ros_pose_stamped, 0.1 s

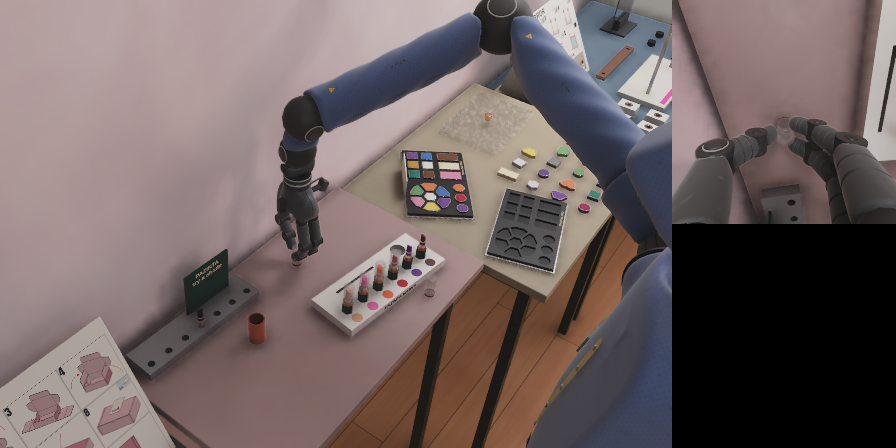R 821 -179 51, -2 3 -100, -95 31 3, 14, tips 0 -20 177, 15 16 178, -15 17 178. Camera 105 819 1211, 39 -64 -66, -83 -56 4
pose: {position: {x: 0.8209, y: -0.1789, z: 0.0510}, orientation: {x: -0.588, y: 0.808, z: 0.019, w: 0.000}}
gripper: {position: 0.0135}
thumb: {thumb_x: 0.0000, thumb_y: -0.0196, thumb_z: 0.1769}
index: {index_x: 0.0152, index_y: 0.0162, index_z: 0.1782}
middle: {middle_x: -0.0152, middle_y: 0.0166, middle_z: 0.1784}

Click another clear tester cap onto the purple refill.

pose: {position: {x: 0.8211, y: -0.1790, z: 0.0509}, orientation: {x: -0.588, y: 0.809, z: 0.019, w: 0.000}}
gripper: {position: 0.0000}
thumb: {thumb_x: 0.0000, thumb_y: -0.0146, thumb_z: 0.1749}
index: {index_x: 0.0152, index_y: 0.0132, index_z: 0.1772}
middle: {middle_x: -0.0152, middle_y: 0.0126, middle_z: 0.1774}
